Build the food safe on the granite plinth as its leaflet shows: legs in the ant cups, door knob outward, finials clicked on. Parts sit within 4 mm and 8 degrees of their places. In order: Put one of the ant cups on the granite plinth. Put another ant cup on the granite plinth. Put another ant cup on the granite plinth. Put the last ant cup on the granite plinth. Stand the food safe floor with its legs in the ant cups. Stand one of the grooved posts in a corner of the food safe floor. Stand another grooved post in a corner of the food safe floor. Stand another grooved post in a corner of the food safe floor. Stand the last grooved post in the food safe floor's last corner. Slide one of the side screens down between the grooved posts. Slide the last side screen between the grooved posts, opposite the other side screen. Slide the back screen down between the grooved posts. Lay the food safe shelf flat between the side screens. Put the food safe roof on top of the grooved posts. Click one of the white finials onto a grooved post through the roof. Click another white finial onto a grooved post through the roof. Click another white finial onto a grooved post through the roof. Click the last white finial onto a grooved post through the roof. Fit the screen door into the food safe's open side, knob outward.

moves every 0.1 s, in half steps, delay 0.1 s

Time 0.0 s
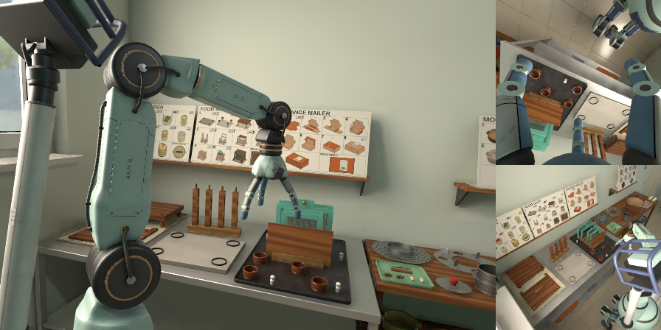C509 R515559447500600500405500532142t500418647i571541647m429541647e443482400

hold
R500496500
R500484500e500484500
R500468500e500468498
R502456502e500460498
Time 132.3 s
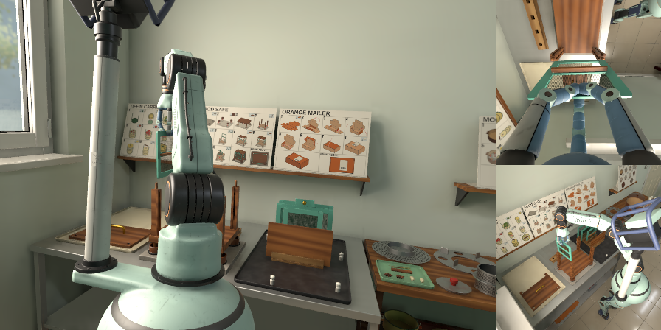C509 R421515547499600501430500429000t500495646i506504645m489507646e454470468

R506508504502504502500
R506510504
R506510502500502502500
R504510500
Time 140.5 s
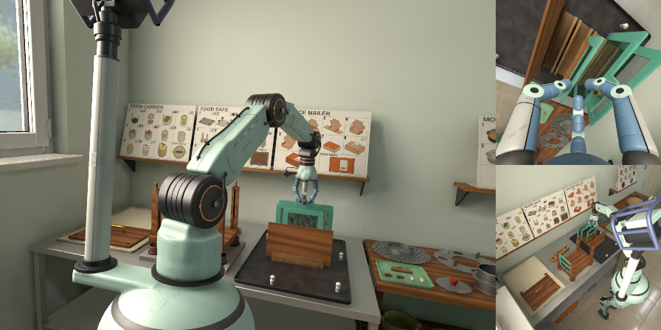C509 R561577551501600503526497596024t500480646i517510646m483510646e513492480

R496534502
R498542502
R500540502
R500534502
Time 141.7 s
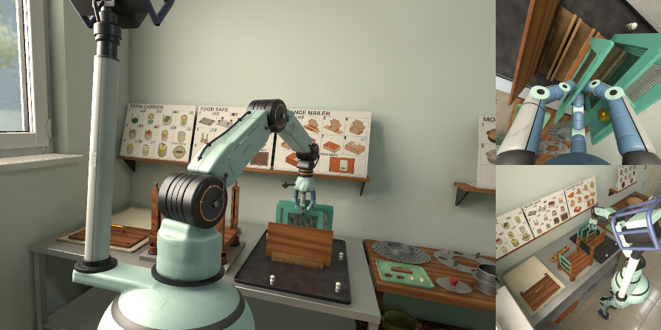C509 R560589552501600503526496596009t500487647i510506647m490506647e514496483

Ri495497500m500499500
Rt500502499i498498499m502499499
Rt500511495i489493492m511494493
Rt500519491i481488485m520488486
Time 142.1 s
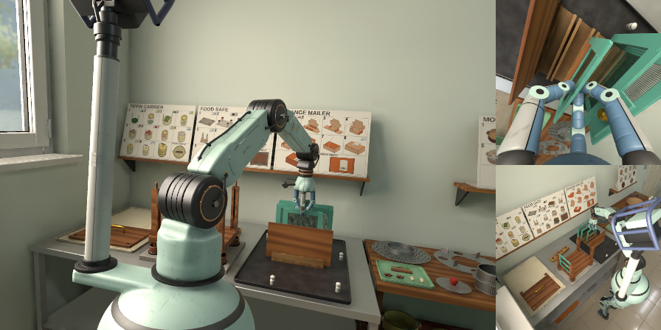C509 R560589552501600503526497596004t500487647i506505647m492505646e514496483

Rt500523487i475485479m525485480
Ri477485480
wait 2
R500486500
R500472500
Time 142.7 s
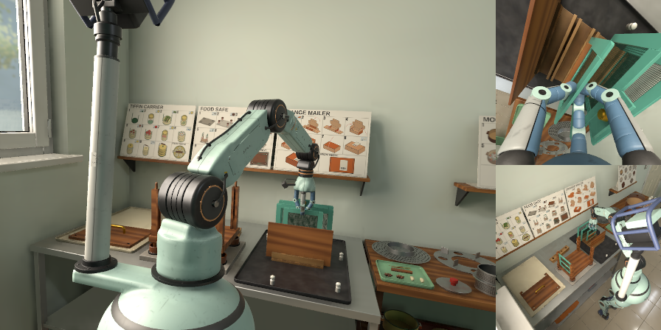C509 R560589552501600503526497596001t500489646i505504646m495505645e514496483

R500466500
R500466500498502500500
R492452498498508500500
R480438495500514500500
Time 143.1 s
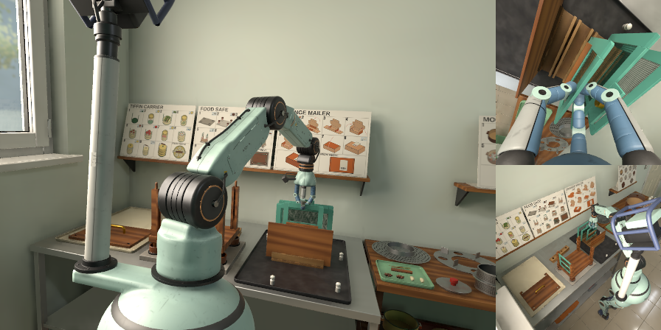C509 R560581552501600503528497596001t500489646i505504646m495504645e512493481

R462422490500528500500
R445414487500542502500
R435408487500548502500
R433408485498548502500
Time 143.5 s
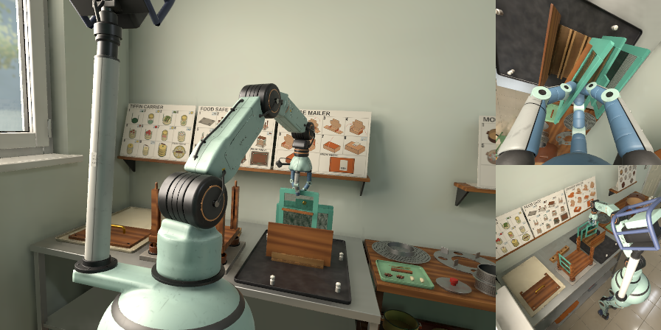C509 R550563549501600503551497586000t500489646i505504646m495504645e504481475

R431412483498548502500
R425416483498550502500
R417422482498550502500
R411428480498550502500
